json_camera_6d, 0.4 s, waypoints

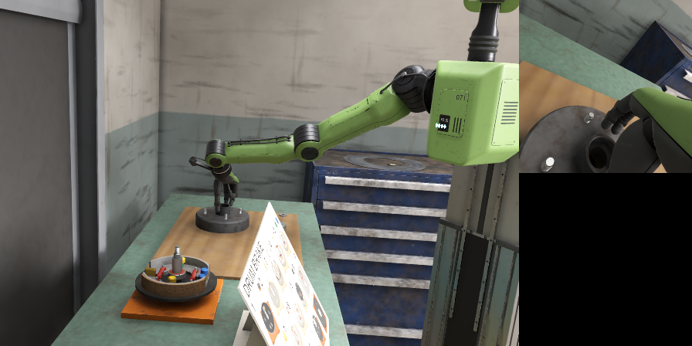R -123 108 1657, -6 97 22, 35 -19 92, 71, tips 15 5 125, 23 90 126, 6 92 125, -10 40 67. Base. Camera 1380, 6 -97 -22
{"arm": {"position": [-0.123, 0.108, 1.657], "rotation": [-0.934, -0.138, 0.330, 0.352, -0.188, 0.917], "gripper": 0.071, "thumb": [0.015, 0.005, 0.125], "index": [0.023, 0.090, 0.126], "middle": [0.006, 0.092, 0.125], "ring": [-0.010, 0.040, 0.067]}, "base": [0.000, 0.000, 0.000]}

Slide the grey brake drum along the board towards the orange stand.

{"arm": {"position": [-0.122, 0.112, 1.658], "rotation": [-0.941, -0.134, 0.310, 0.332, -0.191, 0.924], "gripper": 0.062, "thumb": [0.015, 0.010, 0.125], "index": [0.023, 0.086, 0.126], "middle": [0.006, 0.087, 0.125], "ring": [-0.010, 0.040, 0.066]}, "base": [0.000, 0.000, -0.001]}
